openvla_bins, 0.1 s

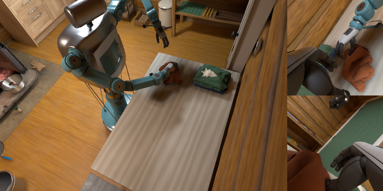R 230 -201 1468, 52 4 85, 48 -84 -26, 32, tips 15 23 124, 21 70 126, 4 71 125. L 137 -392 1444, 11 54 83, -63 -61 48, 60, tips 15 -9 124, 21 -84 125, 4 -85 125. Base. Camera 1223, -11 -55 -83

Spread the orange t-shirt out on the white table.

129 125 130 128 128 128 86 128 128 128 128 128 128 128 128 128 128 128 128 128 128 128 158 128 128 128 128 128 128 128 128 128 128 128 128
